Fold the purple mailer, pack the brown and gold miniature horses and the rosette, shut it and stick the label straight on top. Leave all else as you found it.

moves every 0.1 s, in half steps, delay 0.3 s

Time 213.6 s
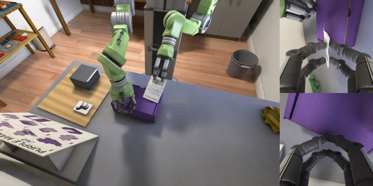C554 R480637329508599486597495522000t519497644i518507645m482505646r482495646e477585414 L521621356473569433525573564007t518515644i518492643m482492643r482512644e582609452

Li500486501r500523499
Lr500515499
Lm500497500r500507499
Lr500501500
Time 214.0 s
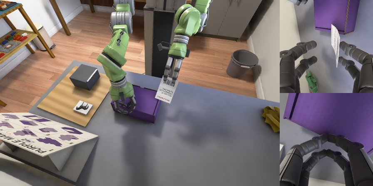C554 R480637329509599486597495522000t519497644i518507645m482505646r482495646e477586414 L529618353475574438527567569049t518535646i518470646m482469646r482537646e578607451

L497500499t500499500i500502501m500502500r500502501
Lt500495499i500507499m500508499r500491501
Lt500492499i500511499m500512498r500486501
L498500501t500494499i500508499m500508499
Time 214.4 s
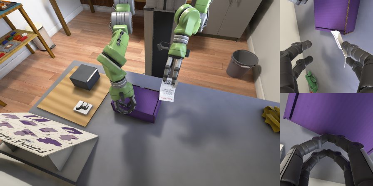C554 R480637329509599486597495522000t519497644i518507645m482505646r482495646e477586414 L529618353475574438527567569059t518538647i518463646m482463647r482551645e578607451

Lt500505501i500493501m500492501
Lt500507501
hold
hold
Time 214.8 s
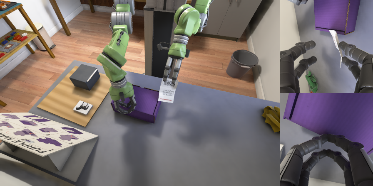C554 R480637329509599486597495522000t519497644i518507645m482505646r482495646e477586414 L529618353475574438527567569043t518531646i518472646m482473645r482540646e578607451

R495490504 L501502502506494498500t500498500i500501500m500501500
R489466504 L503506503510490499500t500493500i500508500m500508500
R468446504 L503506503513488500500t500499500i500502500m500502500r500498500
R445442513500498500500 L504506507515486502500t500497499i500505499m500505499r500493499
